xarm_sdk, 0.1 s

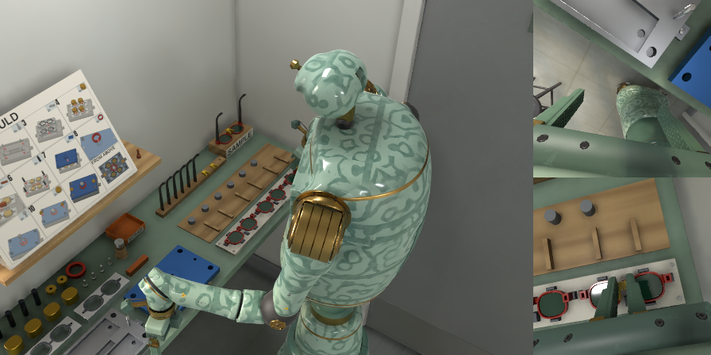R 233 -545 869, 40 -13 -91, -31 -95 0, 14. L 387 263 910, 0 0 -100, 0 -100 0, 110. Base. Camera -93 1138 2321, 18 -73 -66, -97 -26 1
right.set_servo_cartesian([232.7, -545.3, 869.4, 179.9, -25.1, -18.3])
right.set_gripper_position(105)
left.set_servo_cartesian([386.5, 263.1, 910.2, 180.0, 0.1, 0.0])
left.set_gripper_position(850)
base.move(0.0, 0.0, 0.0)

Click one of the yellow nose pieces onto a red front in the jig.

right.set_servo_cartesian([233.8, -545.2, 867.0, 179.9, -25.1, -18.2])
right.set_gripper_position(1)
left.set_servo_cartesian([386.5, 263.3, 910.2, 180.0, 0.1, 0.0])
